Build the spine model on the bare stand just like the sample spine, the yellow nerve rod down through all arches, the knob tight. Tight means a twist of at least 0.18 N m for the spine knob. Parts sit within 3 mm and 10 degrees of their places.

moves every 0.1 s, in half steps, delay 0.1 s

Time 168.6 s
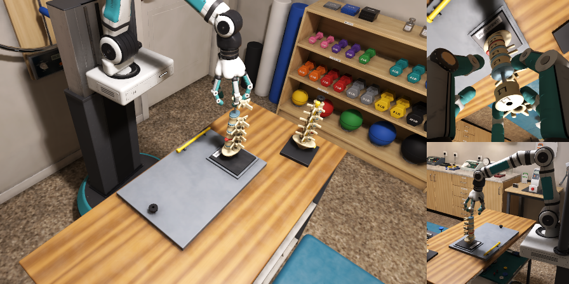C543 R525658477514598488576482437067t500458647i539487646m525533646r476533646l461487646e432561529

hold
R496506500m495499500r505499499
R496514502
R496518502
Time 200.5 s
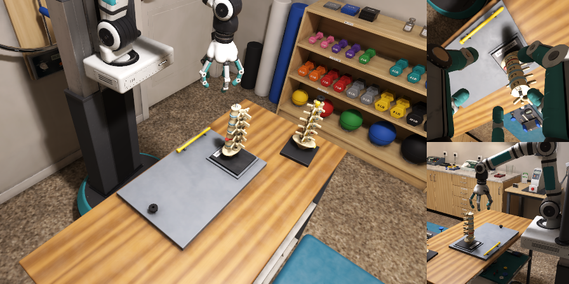C543 R514646486500600500577500437089t500448647i550484646m531543647r469543646l450484646e430545530

R498456500e502458500
R498454498e500458500
R496458498e500458500
R496458498e500458500
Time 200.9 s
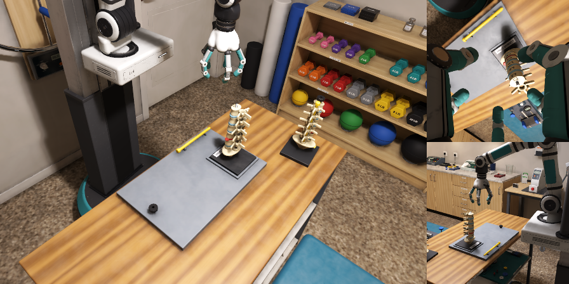C543 R514637486500600500578500437089t500448647i550484646m531543647r469543646l450484646e430536530

R496458500e500458500
R498456500e502458500
R498456500e500458500
R498458498e502458500
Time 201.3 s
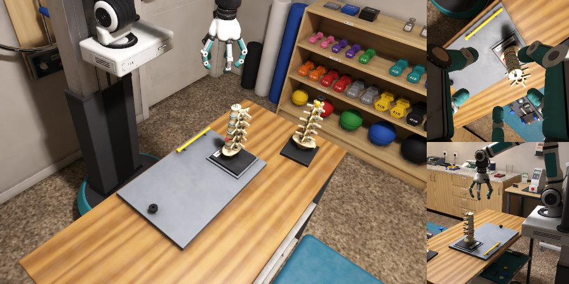C543 R514628486500600500577500437089t500448647i550484646m531543647r469543646l450484646e430527530

R496458498e500458500
R496458498e500458500
R496458498e500458500
R498462500e504458498
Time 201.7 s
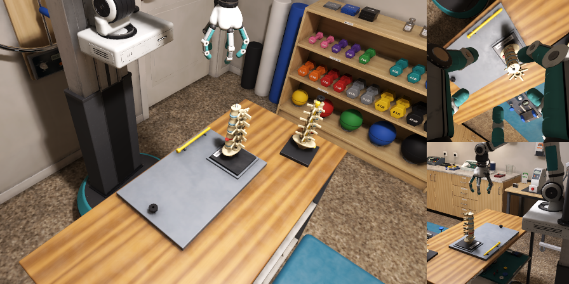C543 R514619486500600500577500437089t500448647i550484646m531543647r469543646l450484646e430518530

R498472500e506462497
R496484498e504478498
R496494498
hold
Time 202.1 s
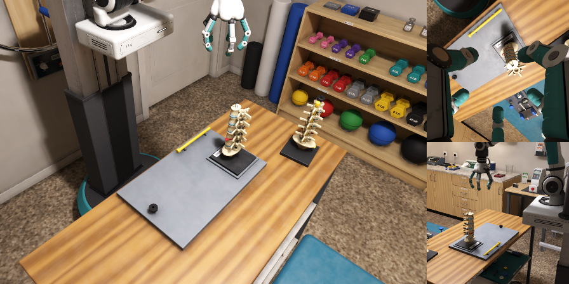C543 R514613486500600500577500437089t500448647i550484646m531543647r469543646l450484646e431510530

hold
hold
R492510499502506502500t500503500i497501501m498497500r502497501l503501501
R485526496502514504500t500507500i494502501m496494500r504495501l506502501
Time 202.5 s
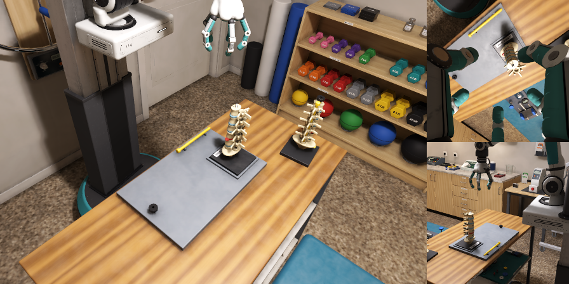C543 R514614486500600500577500437089t500448647i550484646m531543647r469543646l450484646e431511530

R475556493505526506500t500510500i491503500m494492500r505492500l509503500
R467580492507538507500t500511500i489503500m493491500r506491500l511503500
R461596490509546507500t500511500i489504500m493490500r507490500l511503500
R459602491511548507500t500502499i497501499m498498499r502498499l502500499
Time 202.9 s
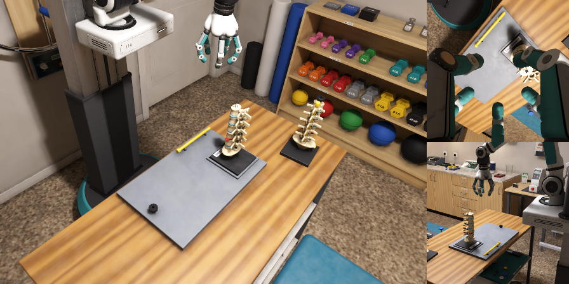C543 R509627485496600505561507421068t500459647i541487647m525534647r475534647l460487647e435512527

R459604491513548505500t500506499i492503498m495493498r505493498l507502498
R461602490513548505500t500503500i497501500m498498500r502498500l502501500
R461600490513548505500i496501500m498497500r502497500l503501500
R463602492512550503500t500499501i501500501m501501501r499501501l500500501
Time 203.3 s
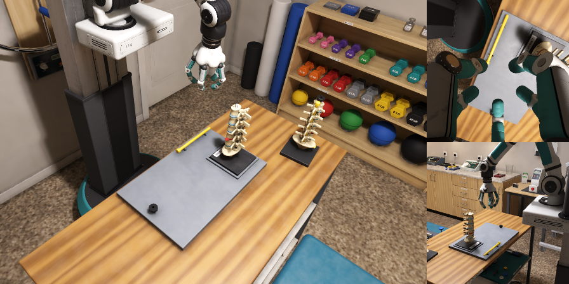C543 R501650484495599516529517406055t500465646i534489646m521529646r479529646l466489646e444516518

R465602492512550501500t500504498i494502498m496495498r504495498l505502498
R463600490512548501500t500501500i499500500m500499500r500499500l500500501
R463600490512548499500t500502500i499500500m499498500r501499500l501500500
R465600490512548497500t500504499i495502498m497495498r503495498l505502498
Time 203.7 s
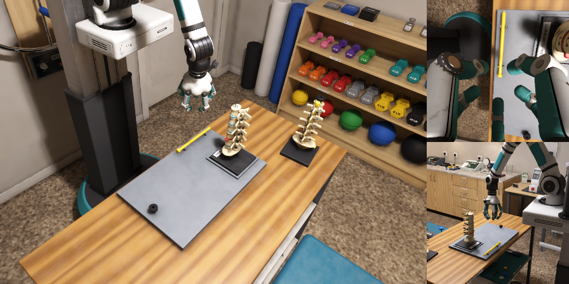C543 R494672482501596527494527404050t500467646i531490646m519527646r481527646l467489646e453524504

R466600488512548497500t500499501i501500501m500501501r500501501l501500501
R468600487511548495500r499501501l500500501
R468600487511550493500t500497501
R468596487509548493500t500499500
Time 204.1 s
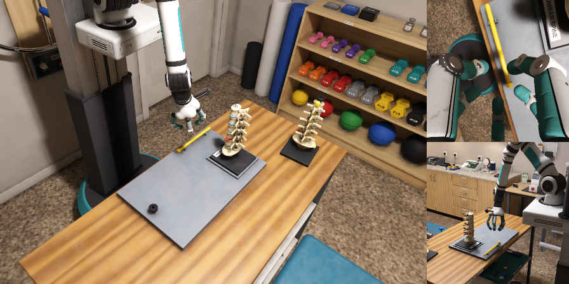C543 R488694480515593533461536415050t500466647i532490646m519527647r481527646l468490647e458537487

R473578489508538495500
R479556492506528495500m501500500
R489528495502516496500
hold
